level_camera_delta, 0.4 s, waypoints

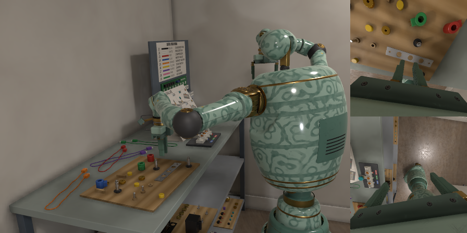R 477 205 1669, 0 100 0, 100 0 -4, 110. L -75 433 1195, 0 100 2, 36 -2 93, 23. Base. Camera 537, -1 23 97, 100 6 0

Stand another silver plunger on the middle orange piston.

R500500500500500500500 L432503351499500500500 B500500500
